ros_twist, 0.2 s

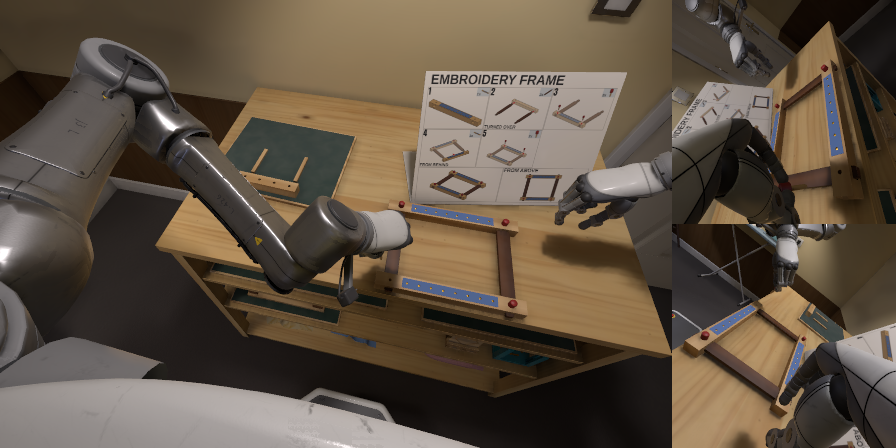R 592 -366 108, 0 4 -100, 0 100 4, 17, tips 15 28 134, 17 74 135, 7 47 80, -11 43 71. L 449 5 99, 32 12 -94, -52 85 -7, 1, tips 18 -38 122, 19 -63 124, 7 -47 71, -11 -46 62. Base. Head 13 55. Camera 126 15 631, 56 13 -82, 23 -97 0

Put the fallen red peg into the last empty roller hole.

right_twist: {linear: {x: 0.000, y: 0.000, z: 0.000}, angular: {x: 0.00, y: 0.00, z: 0.00}}
right_gripper: {position: 0.017}
right_thumb: {thumb_x: 0.000, thumb_y: 0.000, thumb_z: 0.000}
right_index: {index_x: 0.000, index_y: 0.000, index_z: 0.000}
right_middle: {middle_x: 0.000, middle_y: 0.000, middle_z: 0.000}
right_ring: {ring_x: 0.000, ring_y: 0.000, ring_z: 0.000}
left_twist: {linear: {x: -0.038, y: -0.053, z: -0.010}, angular: {x: 0.36, y: -0.58, z: -0.04}}
left_gripper: {position: 0.000}
left_thumb: {thumb_x: 0.000, thumb_y: 0.000, thumb_z: 0.000}
left_index: {index_x: 0.000, index_y: 0.000, index_z: 0.000}
left_middle: {middle_x: 0.000, middle_y: 0.000, middle_z: 0.000}
left_ring: {ring_x: 0.000, ring_y: 0.000, ring_z: 0.000}
cmd_vel: {linear: {x: 0.000, y: 0.000}, angular: {z: 0.00}}
head: {pan: 0.00, tilt: 0.00}
